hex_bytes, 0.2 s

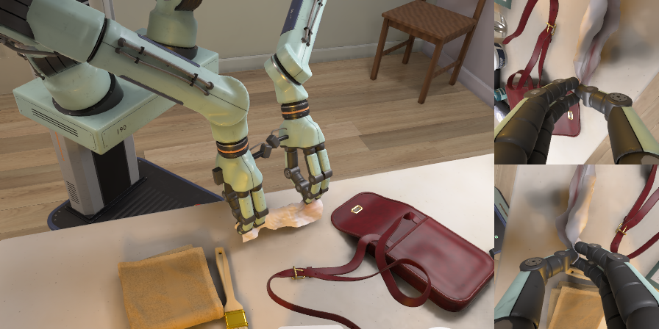R 23 721 670, 16 98 -12, 54 -19 -82, 0, tips 0 -10 177, 15 5 178, -15 4 179. L 167 716 758, 23 88 -42, -59 47 66, 0, tips 0 9 177, 15 -5 178, -15 -4 179. Camera 790, 2 64 76, 100 -4 0

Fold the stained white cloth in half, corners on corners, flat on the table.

7D388575770A80485AFFF8008008008008008008008008008407307B682D86A8D2FFF800800800800800800800800800
